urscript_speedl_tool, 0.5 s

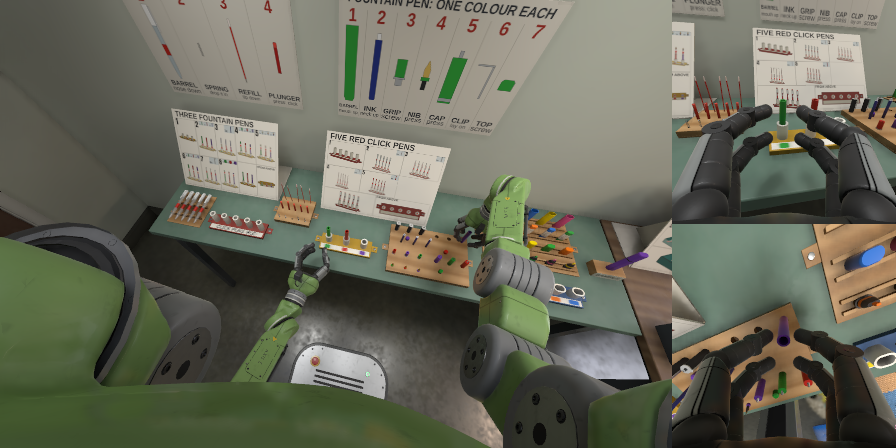R 451 771 413, 0 100 0, 83 0 -56, 22, tips 18 -19 147, 18 19 147, -18 19 147, -18 -19 147. L -59 755 353, 37 2 93, 93 0 -37, 26, tips 18 21 147, 18 -21 147, -18 -21 147, -18 21 147. Base. Camera 833, 0 86 52, 100 0 0

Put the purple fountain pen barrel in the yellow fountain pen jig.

speedl(in_tool([0.001, 0.001, 0.002, 0.01, 0.01, -0.03]), a=5) # right
rq_move(230) # right
set_thumb([0.000, 0.011, 0.000]) # right
set_index([0.000, -0.010, 0.000]) # right
set_middle([0.000, -0.009, 0.000]) # right
set_ring([0.000, 0.009, 0.000]) # right
speedl(in_tool([0.000, 0.000, 0.000, 0.00, 0.00, 0.00]), a=5) # left
rq_move(203) # left
set_thumb([0.000, 0.000, 0.000]) # left
set_index([0.000, 0.000, 0.000]) # left
set_middle([0.000, 0.000, 0.000]) # left
set_ring([0.000, 0.000, 0.000]) # left
set_base([0.000, 0.000, 0.000])
